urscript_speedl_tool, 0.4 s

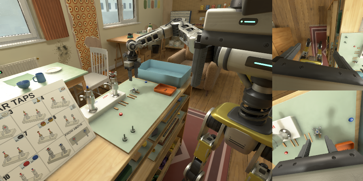R -31 390 850, 1 100 0, 63 0 78, 47. L 152 124 202, 0 100 0, -63 0 78, 110. Base. Camera 513, -2 50 87, 100 4 0

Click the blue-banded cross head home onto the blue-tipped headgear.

speedl(in_tool([0.002, 0.001, 0.131, 0.00, 0.00, 0.00]), a=5) # right
rq_move(146) # right
speedl(in_tool([0.000, 0.000, 0.000, 0.00, 0.00, 0.00]), a=5) # left
rq_move(0) # left
set_base([0.000, 0.000, 0.000])
